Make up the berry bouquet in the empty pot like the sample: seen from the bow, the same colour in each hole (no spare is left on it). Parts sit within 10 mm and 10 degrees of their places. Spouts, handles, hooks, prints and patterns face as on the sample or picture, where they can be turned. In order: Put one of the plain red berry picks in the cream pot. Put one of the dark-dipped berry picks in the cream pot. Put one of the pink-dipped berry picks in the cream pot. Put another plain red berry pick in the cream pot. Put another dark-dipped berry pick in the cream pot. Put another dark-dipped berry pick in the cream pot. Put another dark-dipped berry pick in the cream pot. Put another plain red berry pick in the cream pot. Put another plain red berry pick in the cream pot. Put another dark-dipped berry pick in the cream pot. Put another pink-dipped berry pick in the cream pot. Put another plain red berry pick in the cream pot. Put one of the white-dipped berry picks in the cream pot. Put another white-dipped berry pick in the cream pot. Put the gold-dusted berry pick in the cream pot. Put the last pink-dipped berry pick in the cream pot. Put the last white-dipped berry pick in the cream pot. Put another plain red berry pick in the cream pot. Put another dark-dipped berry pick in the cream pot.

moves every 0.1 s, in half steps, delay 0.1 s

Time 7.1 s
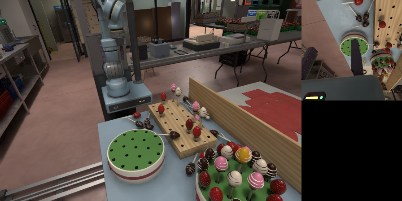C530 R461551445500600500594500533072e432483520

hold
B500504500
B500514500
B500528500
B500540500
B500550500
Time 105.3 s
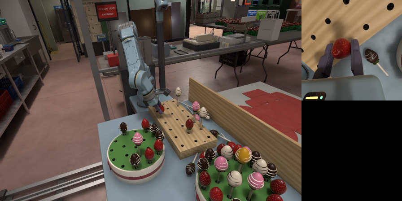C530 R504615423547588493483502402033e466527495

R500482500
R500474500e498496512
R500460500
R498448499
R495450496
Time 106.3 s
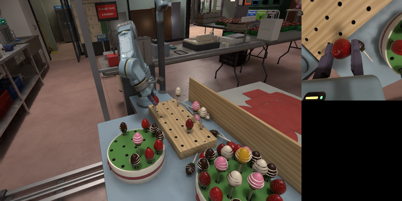C530 R496598415549587493485500401033e465526497

R431488421498502499500
R430490423497504501500e460542441
R440494433499504502500
R450498445
R467508462
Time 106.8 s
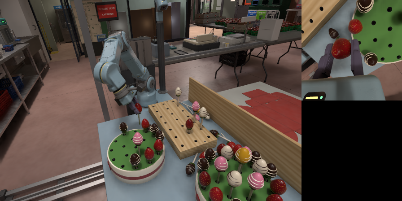C530 R477595395549587491483500401033e454537482

R480516480
R493510491
hold
R500500500
hold
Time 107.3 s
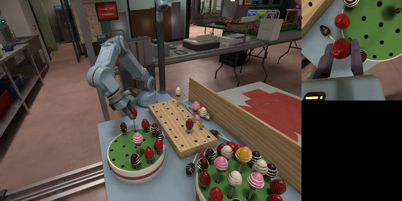C530 R473597390549587491483499402033e452541476

hold
R500504500501500498500
R500508500
R498514499
R498518499
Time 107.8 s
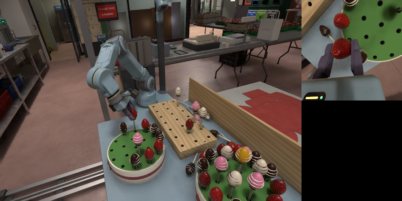C530 R473599390549586491483500402033e451541476

R498524499
R500530500
R500536500
R500536500
R500530500
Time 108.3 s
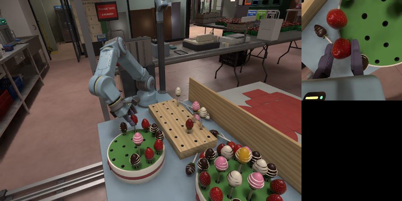C530 R473607390549586491483500402033e450543475

R500520500
R500512500
hold
R500500500
hold
R500500500500500500513
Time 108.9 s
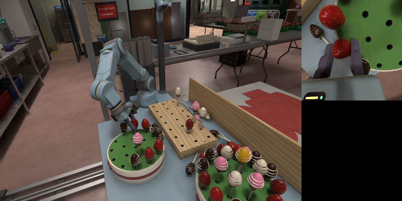C530 R473611390549586491483500402033e450544474

hold
hold
hold
hold
hold
R495484496
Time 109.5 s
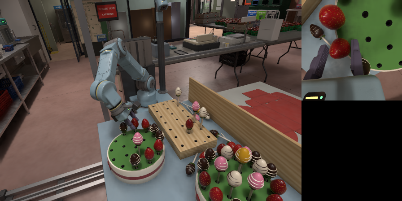C530 R473611390549586491483500402046e450544474

R490466492
R488448498502496507500
R489438507505490517500
R499440521506482525500
R510454531505476532506
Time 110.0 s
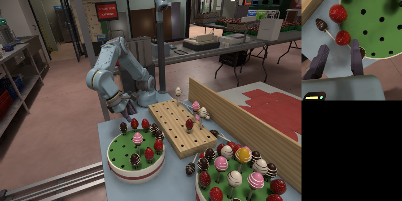C530 R470599391542590496488501401046e452542474

R525482541502474535500e537472522
R538510548498474533500
R545538551496474535500
R548558548496474535500
R546572543494476534500
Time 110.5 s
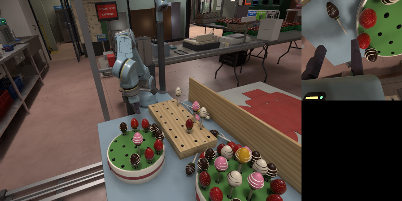C530 R480600403511599502513500401052e464534481

R542576537493476531500
R533574527494476528500
R525568518494478523500
R515552510494484515500
R507536505497492508500
